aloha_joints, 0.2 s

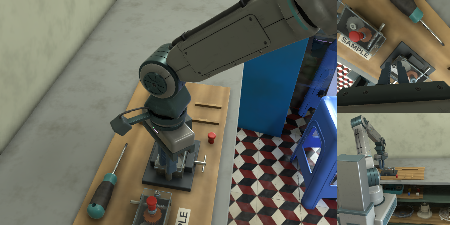R joints -35 39 -32 99 26 49 120, 575 113 892, 0 1 -100, 78 -62 0, 15. Torso joints 492. Camera 414 541 1438, 26 -70 -67, -94 -34 -1
[-0.612, 0.679, -0.552, 1.731, 0.457, 0.859, 2.101, 0.13, 0.492]

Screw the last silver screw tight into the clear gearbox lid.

[-0.602, 0.676, -0.536, 1.730, 0.444, 0.855, 2.053, 0.21, 0.492]
